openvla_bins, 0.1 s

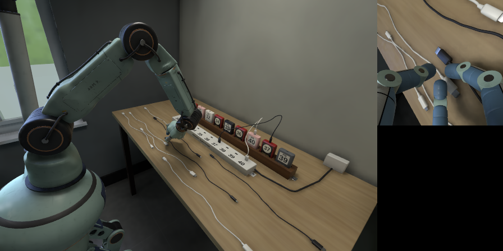R -103 56 961, -45 34 82, 40 90 -15, 14, tips 0 -15 146, 13 8 146, -13 8 147. Base. Camera 556, 3 -88 -48

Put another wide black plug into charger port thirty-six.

128 131 131 128 128 128 26 128 128 128 128 128 128 128 128 128 128 128 128
